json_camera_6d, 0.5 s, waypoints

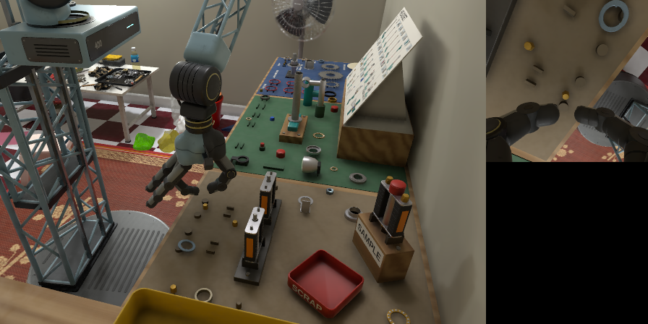R -97 73 896, 0 84 54, -97 12 -20, 18, tips 0 -22 158, 30 124 157, 0 20 160, -30 125 157. Base. Camera 1359, 0 -84 -54
{"arm": {"position": [-0.097, 0.073, 0.896], "rotation": [0.239, 0.525, -0.817, -0.971, 0.125, -0.203], "gripper": 0.018, "thumb": [0.000, -0.022, 0.158], "index": [0.030, 0.124, 0.157], "middle": [0.000, 0.020, 0.160], "ring": [-0.030, 0.125, 0.157]}, "base": [0.000, 0.000, 0.000]}

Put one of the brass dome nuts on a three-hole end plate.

{"arm": {"position": [-0.098, 0.082, 0.902], "rotation": [0.241, 0.523, -0.818, -0.971, 0.127, -0.205], "gripper": 0.018, "thumb": [0.000, -0.021, 0.157], "index": [0.030, 0.124, 0.157], "middle": [0.000, 0.019, 0.160], "ring": [-0.030, 0.123, 0.158]}, "base": [0.000, 0.000, 0.000]}
